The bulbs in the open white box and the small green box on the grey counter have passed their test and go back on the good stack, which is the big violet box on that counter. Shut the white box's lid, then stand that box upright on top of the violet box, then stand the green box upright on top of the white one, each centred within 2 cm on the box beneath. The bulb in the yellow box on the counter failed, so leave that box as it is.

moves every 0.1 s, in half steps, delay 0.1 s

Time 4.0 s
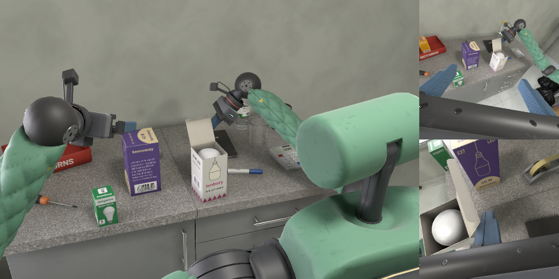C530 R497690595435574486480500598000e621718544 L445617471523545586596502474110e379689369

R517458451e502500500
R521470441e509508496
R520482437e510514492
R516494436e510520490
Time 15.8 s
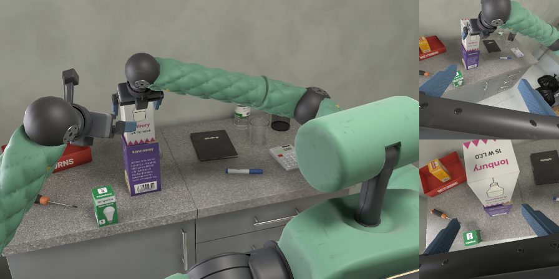C530 R446653554479579558594500534110e575645549 L445617471523545586596502473110e378688368

R467572437500498500500
R464574443
R464576449500498502500
R461580452
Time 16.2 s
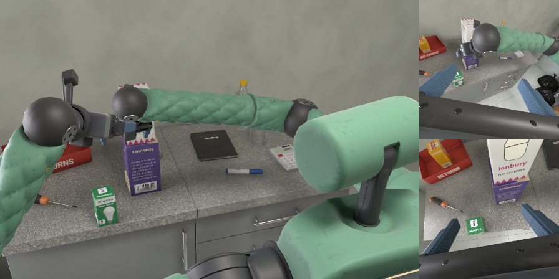C530 R438669541479579558594500535110e567654546 L445617471523545586596502473110e378688368

R464582459500498500500
R463584463502496500500
R468584470
R471578475
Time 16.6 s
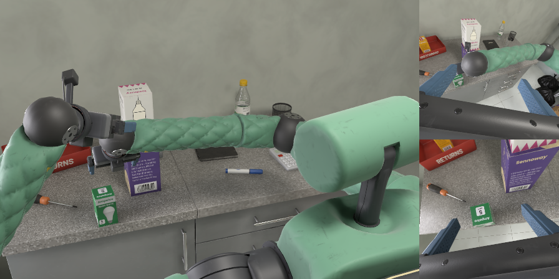C530 R429688532477578558593500537110e559663542 L445617471523545586596502474110e378688368

R476568480
R483548486500498502500
R492526492
R500506498
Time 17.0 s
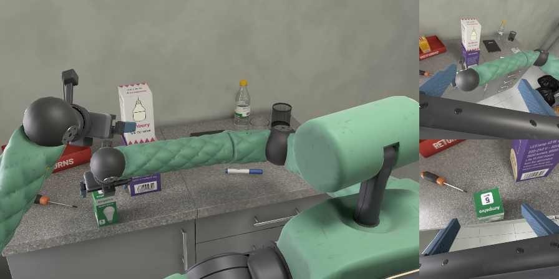C530 R423703527476578558593500538110e555671539 L445617471523545586596502474110e378687368

hold
hold
hold
hold
hold
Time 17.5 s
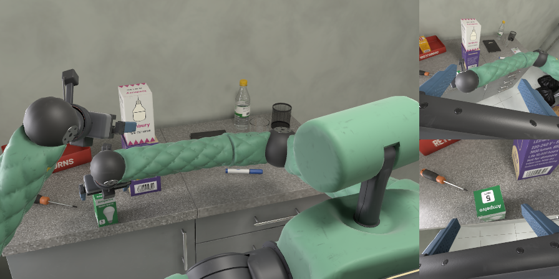C530 R423705527476578558593501538110e555671538 L445617471523545586596502474110e378687368

hold
R502494498
hold
hold
R502500500500500500474
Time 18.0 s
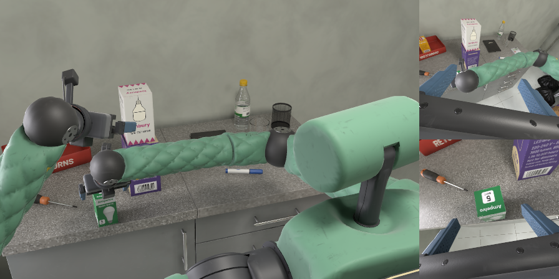C530 R422704527476578558593501538110e555671538 L445617471523545586596502473110e378687368

R500512510
R496526520
R491538529
R489544532
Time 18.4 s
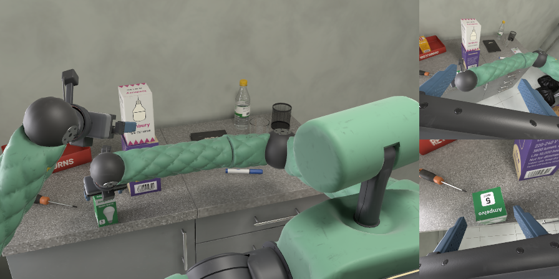C530 R421709531476578558593500538084e555673538 L445617471523545586596502474110e378687368

R488544534
R489544532500498498500
R492536527
R494522517
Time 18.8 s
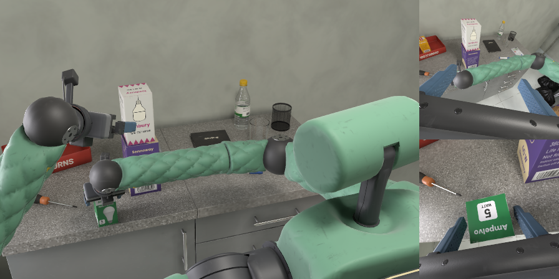C530 R418719538477578557592499539084e554677537 L445617471523545586596502474110e378687368

R498512510
hold
hold
hold
R504496499502500500472
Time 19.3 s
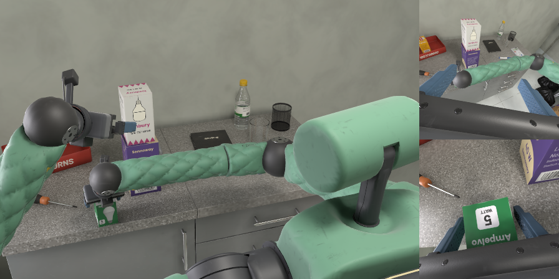C530 R417722540476578558592499539084e554679537 L445617471523545586596502474110e378687368

hold
R502496498
hold
R502496498500500502494
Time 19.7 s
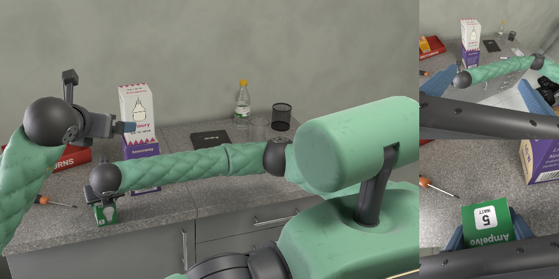C530 R418722540476578558592499539060e554679537 L445617471523545586596502473110e378687368

hold
R502482498
R502460498
R504430499
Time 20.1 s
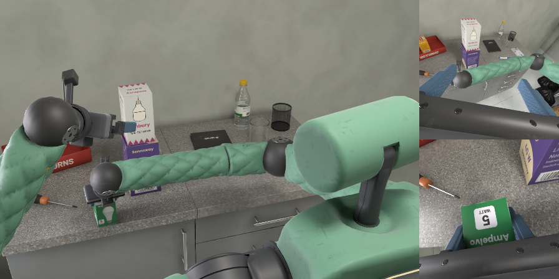C530 R417721540476578558592500539059e554678537 L445617471523545586596502474110e378687368

R506404501500502500500
R507390506
R506386508
R508386510500502500500
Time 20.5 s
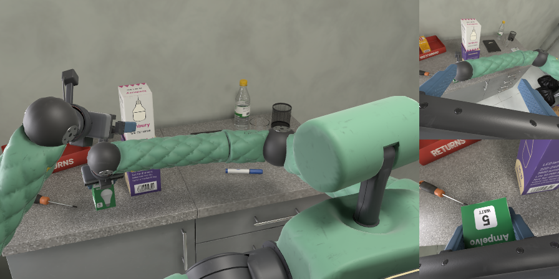C530 R418703541476578558593500538059e554669538 L445617471523545586596502473110e378687368

R508386510
R508384508500502500500
R506386508e482452488
R506386508
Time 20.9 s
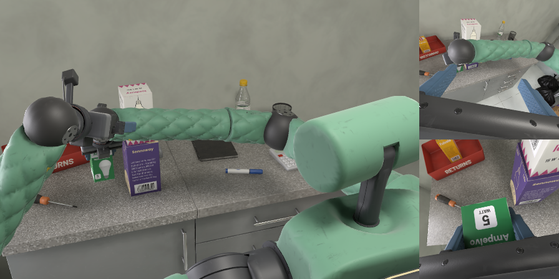C530 R419679543477578558593500537059e554656539 L445617471523545586596502473110e378687368

R508388508500502500500
R508386510
R508390508
R510388510502502502500e492414482
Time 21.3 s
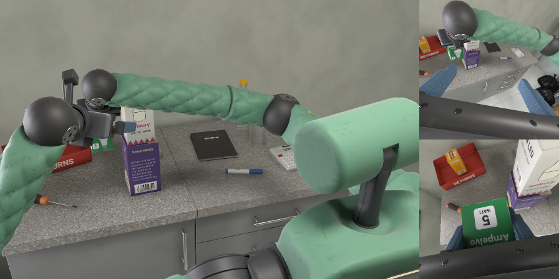C530 R420654546478578558593500536059e553643537 L445617471523545586596502473110e378687367

R511388515e496410481
R518392529502502500500
R529410545500502500500
R538426570
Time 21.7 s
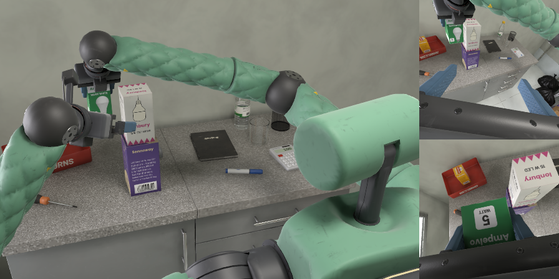C530 R422631550478578559594500535059e554625534 L445617471523545586596502474110e378688368

R546456586
R552478596502502500500
R550490595
R549502593
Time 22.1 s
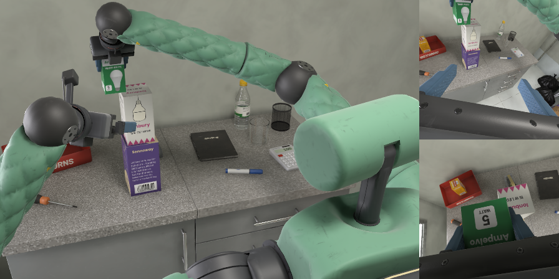C530 R431621568479578559594500534059e562620538 L445617472523545586596502474110e378688368

R545516584500502502500
R534528561
R518534529
R509528506
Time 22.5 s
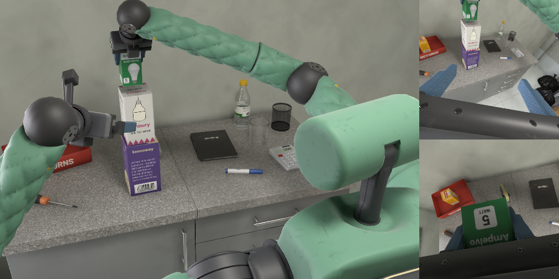C530 R440624586479578559595501533059e571624543 L445617471523545586596502474110e378688368

hold
hold
hold
R504496499
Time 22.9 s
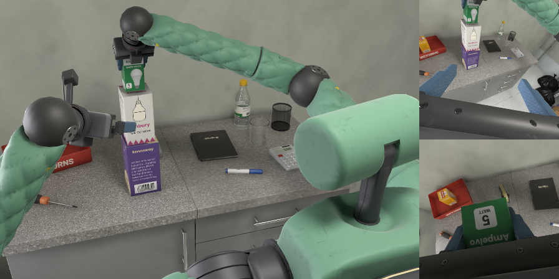C530 R440629587479578560595501533059e572626544 L445617471523545586596502473110e378688368

R504500501
R502504498
R502506498
R504506499
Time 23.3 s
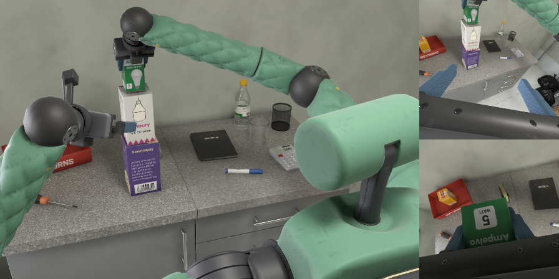C530 R440629587479578559595501533059e572627544 L445617471523545586596502474110e378688368

R504508499
R503508497
R502496498
hold
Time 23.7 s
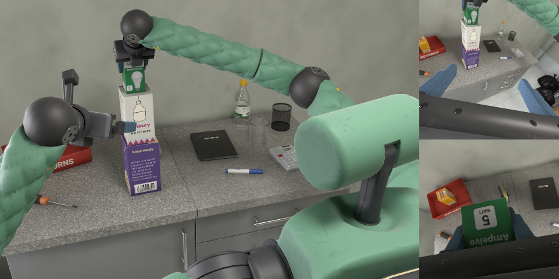C530 R440631587479577560595500533059e572627545 L445617471523545586596502474110e378688368

hold
hold
hold
hold
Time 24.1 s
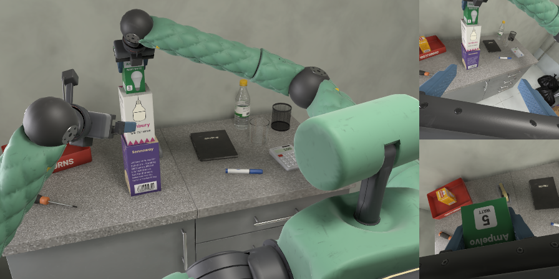C530 R440631587479578559595501533059e572627544 L445617472523545586596502474110e378688368

R503496497500500500525
hold
hold
hold
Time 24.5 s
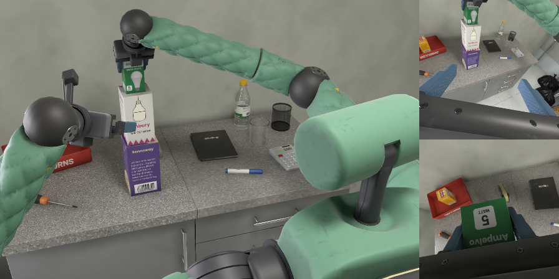C530 R440631587479578559595500533074e572627544 L445617471523545586596502474110e378688368

hold
hold
R506488493
R511472480
R516450465
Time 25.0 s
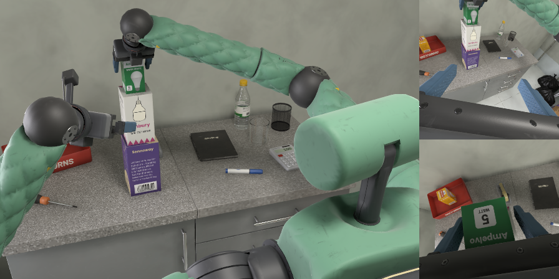C530 R441629586479578559595500533084e572627544 L445617472523545586596502474110e378688368

R519430451
R523420444
R523418442
R520426447
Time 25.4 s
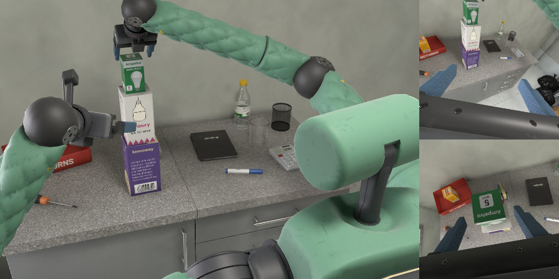C530 R444615576479578560594501533084e574619543 L445617471523545586596502473110e378688368

R515442460
R512464476
R507482489
R505494497
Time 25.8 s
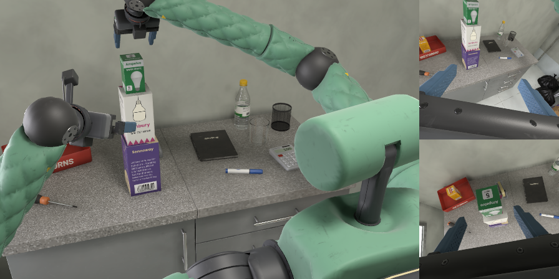C530 R447604569479578559595501533084e575612541 L445617471523545586596502473110e378688368

hold
hold
hold
hold
R505496495
